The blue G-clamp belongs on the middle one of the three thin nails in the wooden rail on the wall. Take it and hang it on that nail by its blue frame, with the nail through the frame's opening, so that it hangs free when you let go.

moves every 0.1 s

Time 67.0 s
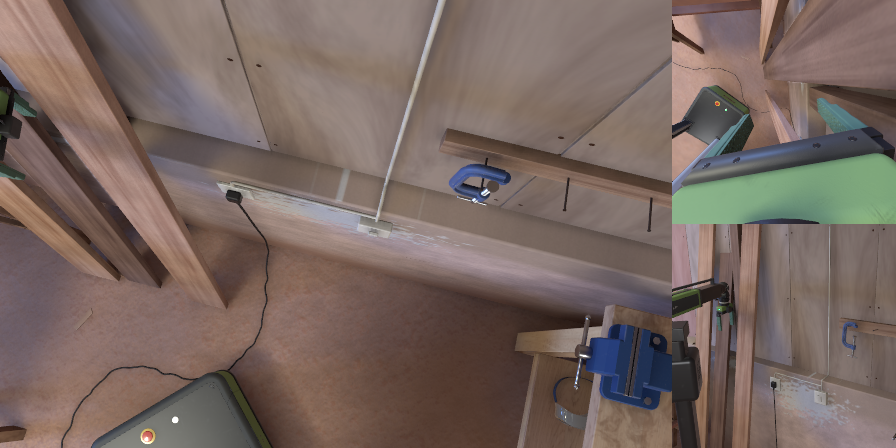C578 R355767344494600507511494599110e362700315

R500500500500500500460
R501500492501500500460
R503499480502500500460
R507499463505501501460
R512498449507502501466
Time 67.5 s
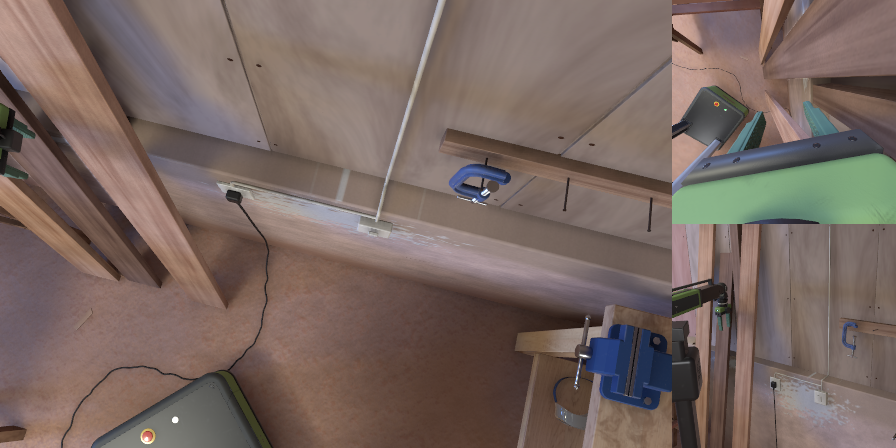C578 R356766337494599510512490599058e363700308

R519497441508504502500
R525496440509506503500
R535495446509509504500
R543494454510512505500
R553493466510515506500
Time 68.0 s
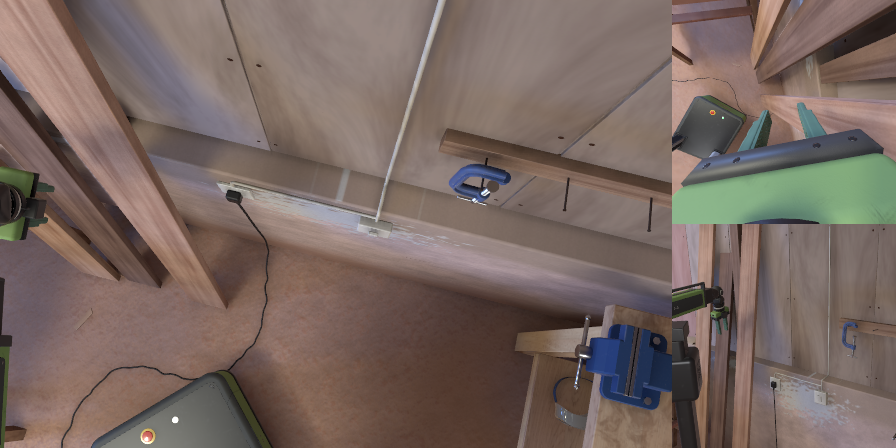C578 R370764314490596525524478595046e375700275

R560492480509517507500
R565492493509518507500
R567492503508518507500
R568492508508519507500
R568491510508519507500
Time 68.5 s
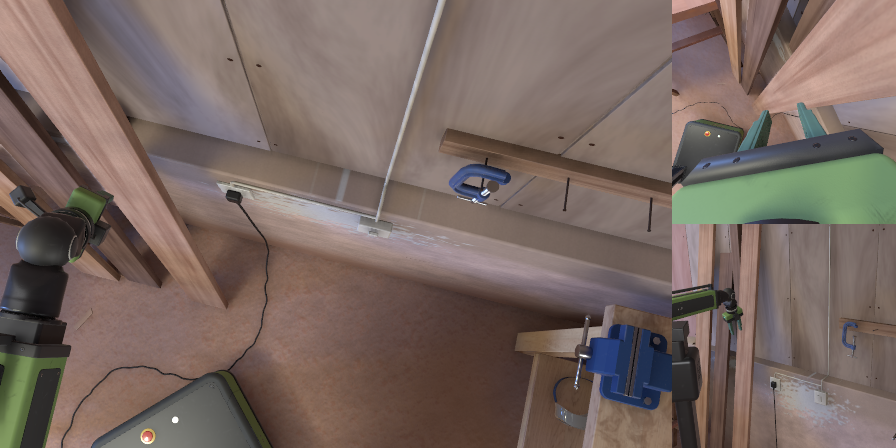C578 R397761313488591540550471581046e399700262

R568490510508519508500
R568489509509518508500
R568487508510519509500
R567486508510519509500
R566484507511519510500
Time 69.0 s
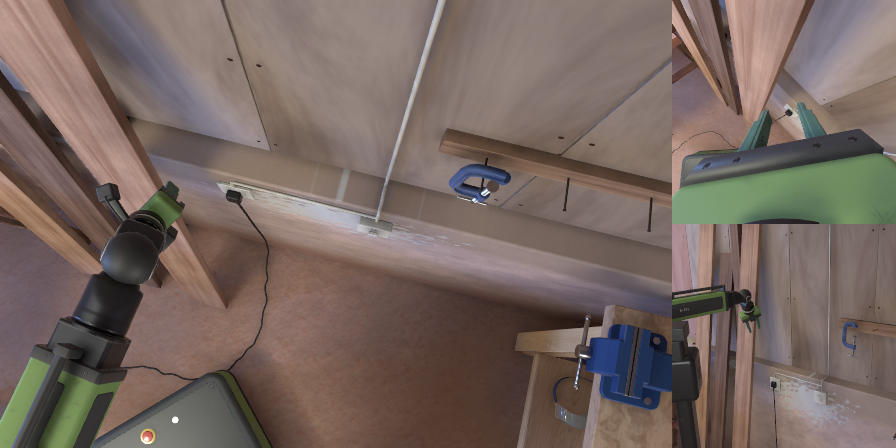C578 R423756316489584553572470563046e422700258

R566483507511518510500
R565481506512518510500
R565480505512517510500
R565479504512517510500
R566479502512517510500
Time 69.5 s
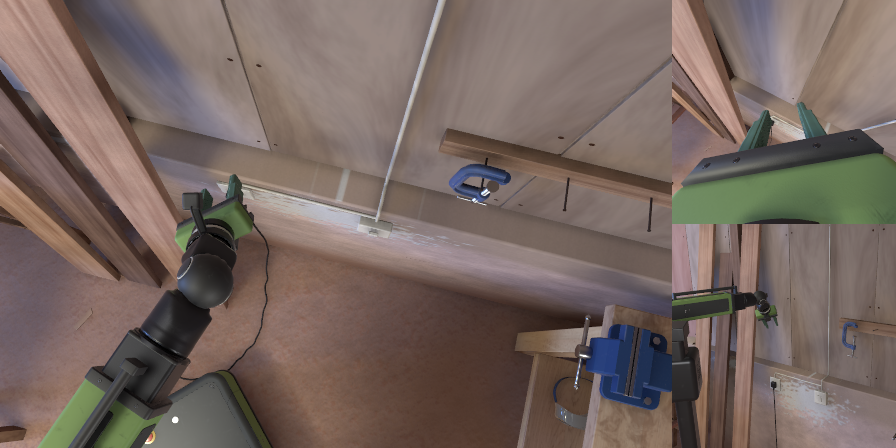C578 R454748319492572569591476535046e443700252

R567479499512517510500
R567480497511516510500
R568481494510515509500
R568482493510514508500
R568484491509514508500
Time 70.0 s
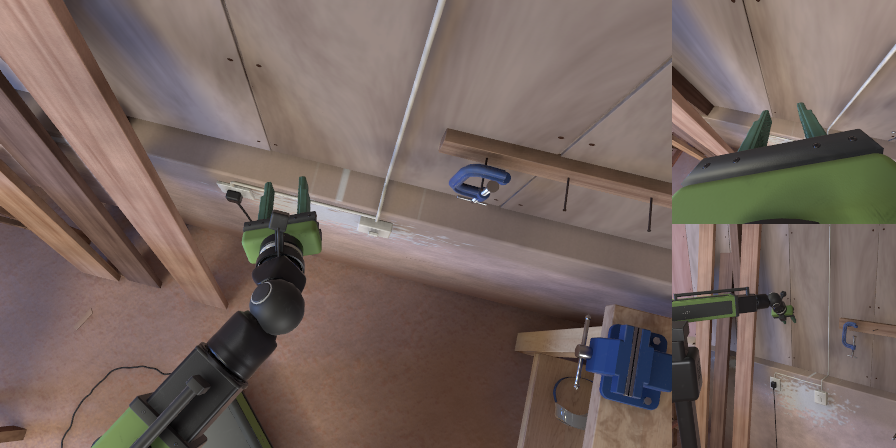C578 R480741318499561579598486513046e464700246

R567485489508513508500
R567487488507512508500
R568489487506511507500
R568490486505510506500
R568492485505510506500
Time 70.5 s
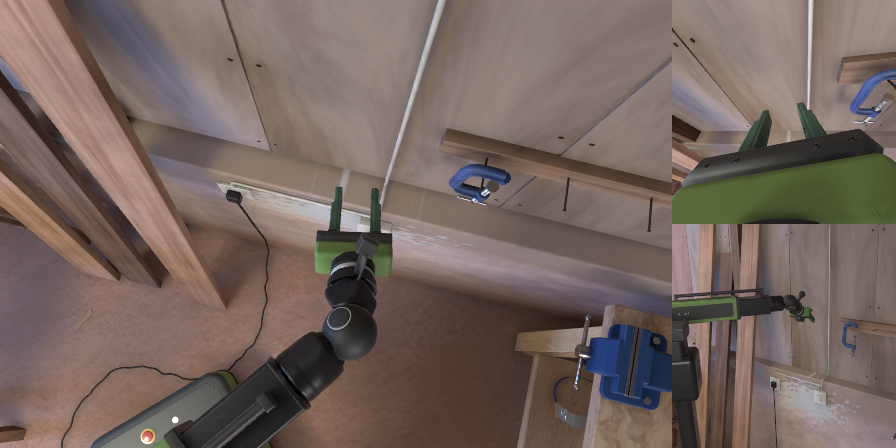C578 R511735313507552585600498494046e485700241

R567493484504510505500
R568494483504509504500
R564495484503509503500
R559497485502508503500
R549498487501507502500
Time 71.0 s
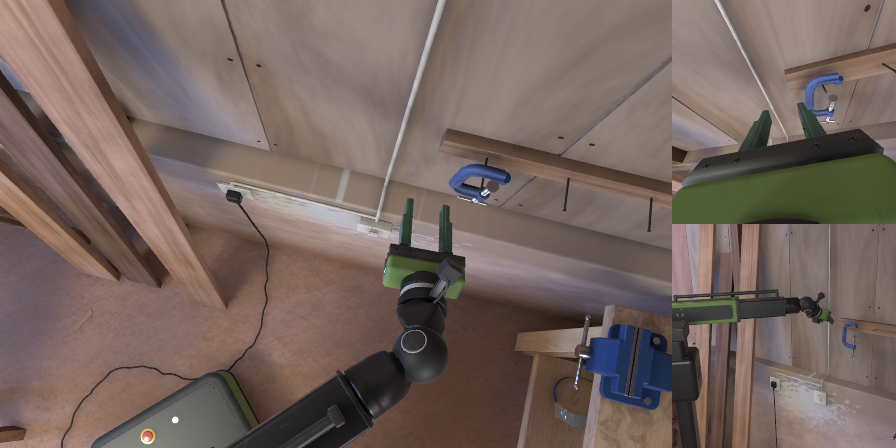C578 R539733306514549586598505481046e506700236

R541499489501505501500
R529499492501504501500
R520499494
R511500497
R505500499
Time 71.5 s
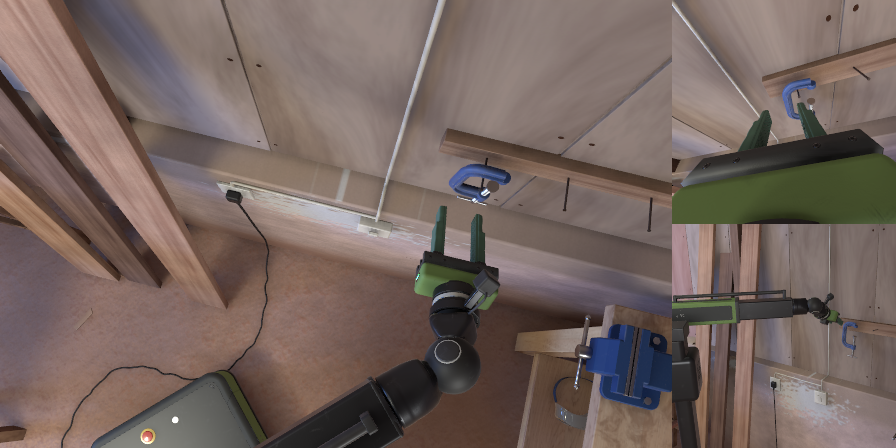C578 R549733303517549586597506477046e516700233

hold
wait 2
R500503500
R500509500e499509500
R500518500e499518500
R500527500e499524501
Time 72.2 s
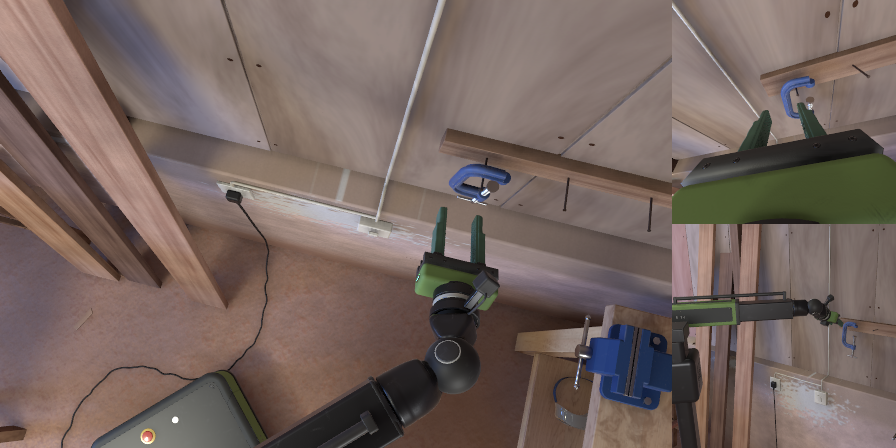C578 R550735303517549586597506477046e517702233

R500533500e500528502
R500536501e500529503
R500534501e500529502
R499532501e499528501
R499527500e498528499
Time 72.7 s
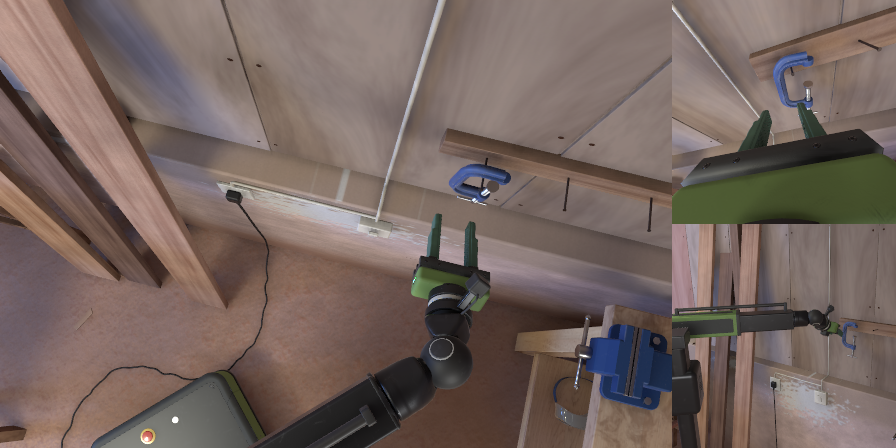C578 R550749304517550585597506477046e517715234

R499520500e498524498
R500511500
hold
hold
hold
hold
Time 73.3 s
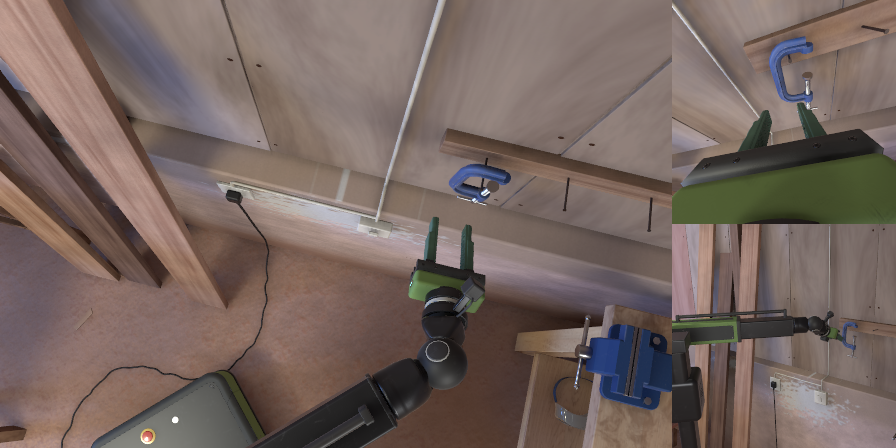C578 R550754303517549586597506477046e516721233

R503504512498500500500
R507507524496500500500
R510510537495499501500
R512510543495499501500
R512509543495499501500
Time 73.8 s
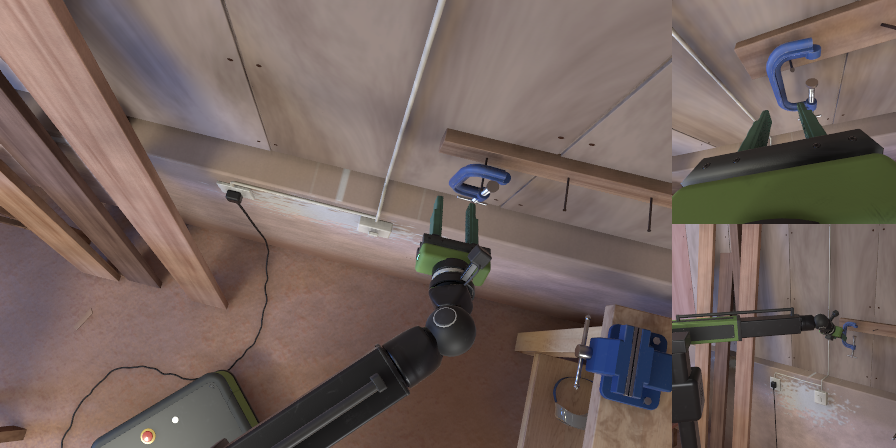C578 R553757315516554583597506478046e521721244

R510508541496500501500
R508506535497500501500
R505504529
R504502520499500500500
R502501513499500500500
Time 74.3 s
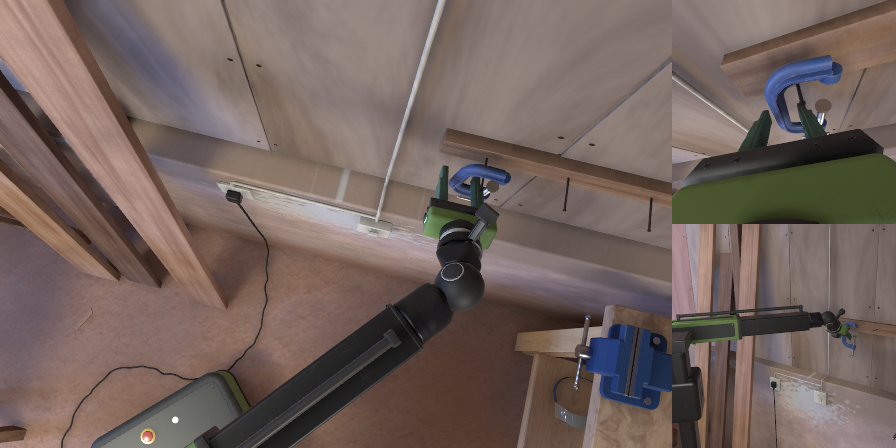C578 R556759328515557581597506478046e525721259

R501501507
hold
R500500501
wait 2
R500500500500500500460
R500500500500500500460
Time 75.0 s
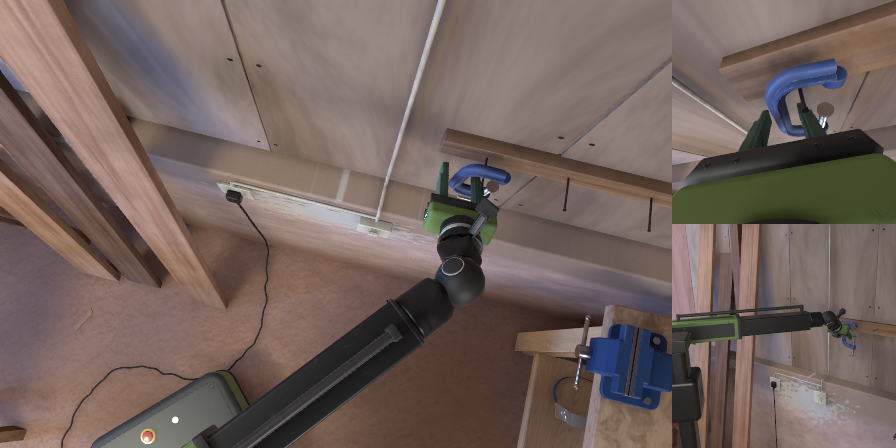C578 R556759330515557581597506478042e526721261

R500500500500500500460
R500500500500500500472
hold
hold
R500497500501500500500
R500492500504500499500
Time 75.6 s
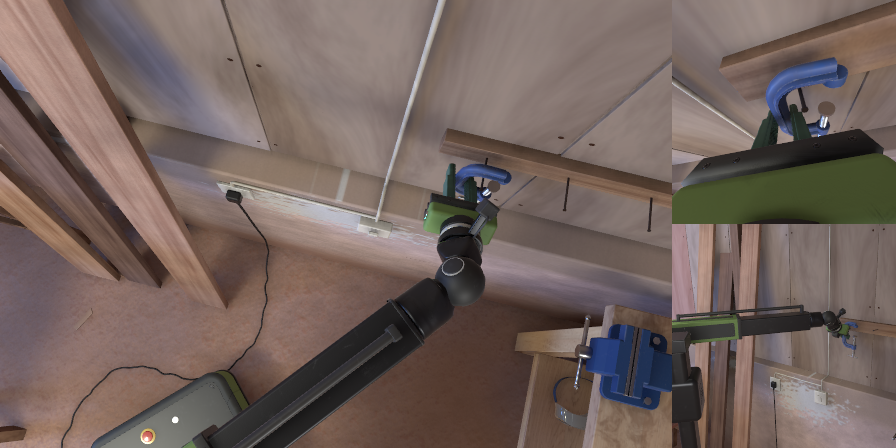C578 R556759330515557581597506478021e526721261

R500488497506501498500
R498486492506501498500
R496488485505500498500
R494492478503500499500
R494496470
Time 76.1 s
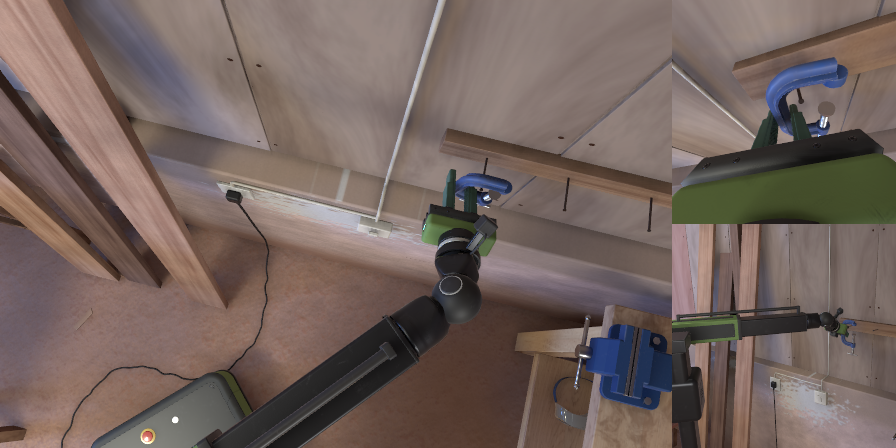C578 R555755326516551585597506478021e524721255

R495498462500501500500
R507500461499502500500
R527501464499505500500
R547502471498507500500
R560502478498509500500
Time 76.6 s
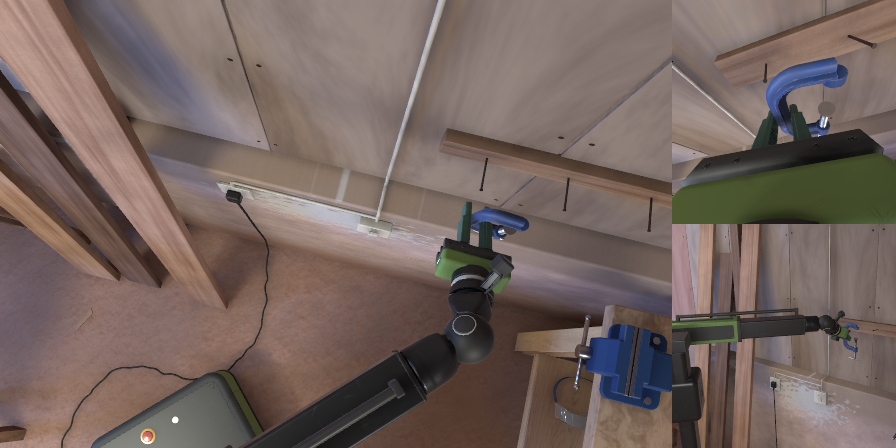C578 R564755310521551583596507472021e527721242

R563501485499508499500
R558499490500507499500
R548498494
R536497497501503499500
R523497499
